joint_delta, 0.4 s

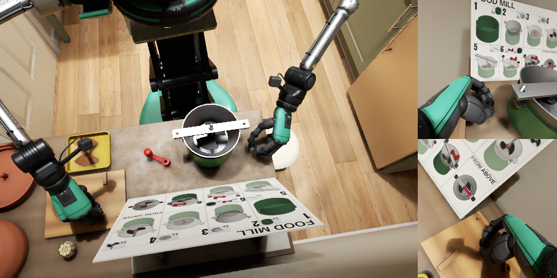R joints 104 73 -108 99 81 -40 14, 565 -329 27, 1 1 -100, 96 29 1, 19, tips 15 29 124, 24 63 125, 7 63 125, -10 40 66, -21 39 59. L joints 103 73 -119 120 50 -14 90, 498 142 32, 3 -70 -72, -100 -4 -1, 17, tips 15 -31 124, 23 -62 125, 5 -64 124, -10 -43 56, -22 -42 51. Torso joints 220. Base. Camera 736 -51 800, -35 9 -93, 24 97 0

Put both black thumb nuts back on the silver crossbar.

R507505506506504487498483t502517495i499492498m499493497r500500495l500500496 L500500500500500500500485t501483495i500505499m500511496r500500500l500500500 B500500500
